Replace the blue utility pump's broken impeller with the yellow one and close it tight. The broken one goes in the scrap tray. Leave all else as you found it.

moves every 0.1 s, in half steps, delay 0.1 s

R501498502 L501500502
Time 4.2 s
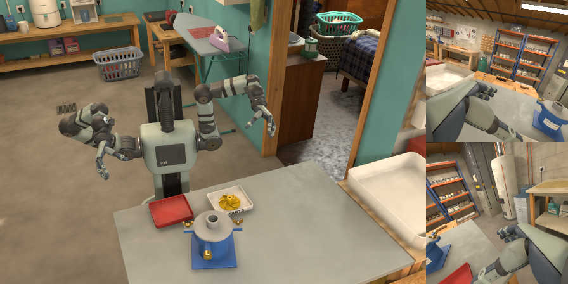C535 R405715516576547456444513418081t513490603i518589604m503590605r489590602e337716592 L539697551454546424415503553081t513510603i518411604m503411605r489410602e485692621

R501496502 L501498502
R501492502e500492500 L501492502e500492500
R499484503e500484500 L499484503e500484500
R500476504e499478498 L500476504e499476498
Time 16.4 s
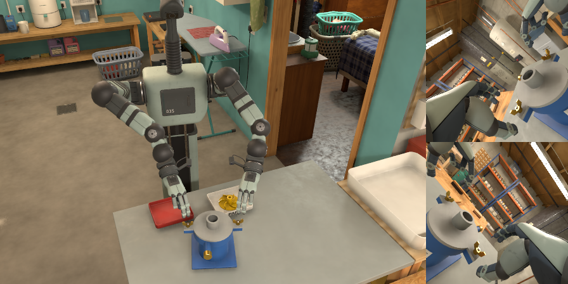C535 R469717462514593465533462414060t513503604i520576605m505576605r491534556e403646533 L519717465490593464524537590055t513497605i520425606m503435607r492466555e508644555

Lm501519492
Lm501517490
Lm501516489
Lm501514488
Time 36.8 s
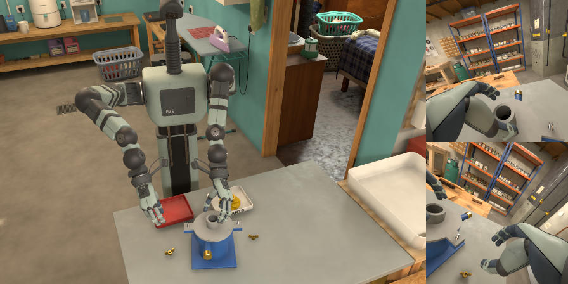C535 R453717456535593496510492401038t513514605i520564605m505565606r492534555e388652532 L494720459461580455435511576062t513498604i520424605m505423605r492467556e504640557

L502530503500500500500
L502518503
L501508502
hold
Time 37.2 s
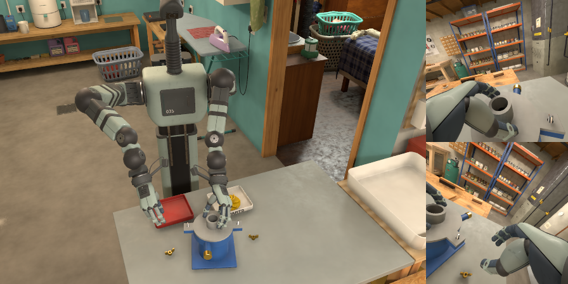C535 R453717456535593496511492401038t513514605i520564605m505565606r492534555e388652532 L494726459461580454435511575062t513498604i520424605m505423605r492467556e504644554

hold
L500498504
hold
hold
R502498503 L502498503
hold
hold
R502498503
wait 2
Lt500496500i500504500m500503500
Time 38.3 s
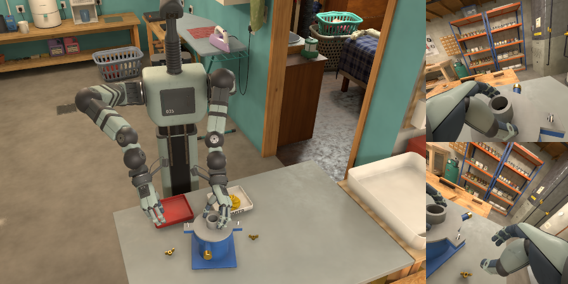C535 R453717457535593496511492401038t513514605i520564605m505565606r492534555e388652532 L494726459461580455435511575062t513498604i520424605m505423605r492467556e504645554

Lt500494500i500506500m500505500
Lm500505500
Lt500495500i500506500m500505500
Lt500495500i500505500m500505500
Lt500495500i500505500m500505500
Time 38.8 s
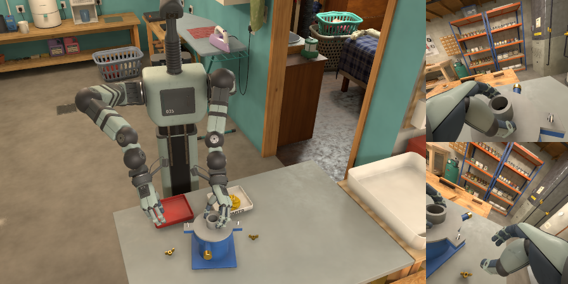C535 R453717457535593496511492401038t513514605i520564605m505565606r492534555e388652532 L494726459461580455435511575051t513493604i520430605m505429605r492467556e504645554

Lt500495500i500505500m500505500
Lt500496500i500500501m500505500
Lt500496500i500499500m500505500
Lt499500500m500501500
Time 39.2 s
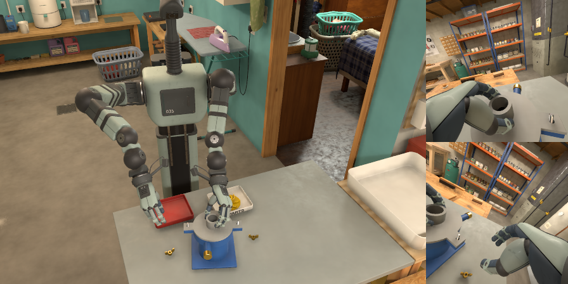C535 R453717456535593496511492401038t513514605i520564605m505565606r492534555e388652532 L494726459461580455435511575041t513487604i520433606m505434605r492467556e504645554

Lt500490499i500507499m500505499r500500499
Lt501478495i499513498m500511496r500500497
Lt503470491i499517497m499516495
Lt502474493i499513498m499514496
L502494503t501479495i499512498m499513497r500500498
L502490503r500500498
